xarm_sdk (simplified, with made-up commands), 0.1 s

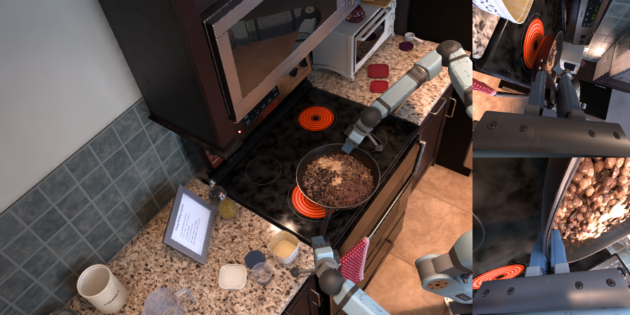R 487 -522 73, 54 6 -84, 48 80 37, 5. L 699 -71 152, 6 -95 -30, -5 -31 95, 19. Camera 792 646 1450, 8 -66 -74, -98 8 -18
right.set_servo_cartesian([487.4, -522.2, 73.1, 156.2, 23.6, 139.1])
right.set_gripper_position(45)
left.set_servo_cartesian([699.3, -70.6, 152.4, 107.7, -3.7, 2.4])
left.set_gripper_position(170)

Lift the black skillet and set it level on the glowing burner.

right.set_servo_cartesian([488.2, -551.1, 96.9, 156.3, 24.3, 139.6])
right.set_gripper_position(1)
left.set_servo_cartesian([691.6, -95.1, 171.9, 107.5, -3.8, 3.1])
left.set_gripper_position(0)
